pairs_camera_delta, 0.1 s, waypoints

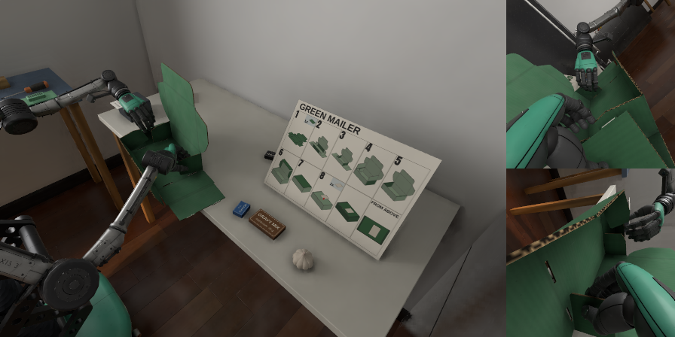R -241 -4 966, 49 26 83, -68 -49 55, 0, tips 15 41 123, 21 54 125, 3 50 125, -12 49 121, -28 48 109. L -427 -158 1079, 37 79 48, -60 -20 78, 55, tips 13 -7 124, 21 -78 126, 4 -77 125, -13 -78 122, -27 -80 109. Base. Camera 1477, 1 -75 -66

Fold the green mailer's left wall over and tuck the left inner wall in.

R: position x=+1 y=+4 z=+4 rotation rx=-0.6 ry=-0.5 rz=+0.5 thumb thumb_x=+4 thumb_y=+35 thumb_z=-20 index index_x=-2 index_y=-24 index_z=-14 middle middle_x=+2 middle_y=-13 middle_z=-7 ring ring_x=+1 ring_y=-3 ring_z=-1 little little_x=+1 little_y=-1 little_z=-1 | L: position x=+2 y=+3 z=+1 rotation rx=-0.7 ry=+0.3 rz=-0.4 grip=-16 thumb thumb_x=+3 thumb_y=-17 thumb_z=-1 index index_x=+0 index_y=+0 index_z=+0 middle middle_x=+0 middle_y=+0 middle_z=+0 ring ring_x=+0 ring_y=+0 ring_z=+0 little little_x=+0 little_y=+0 little_z=+0 | base forward=+0 left=+0 turn_left=+0.0
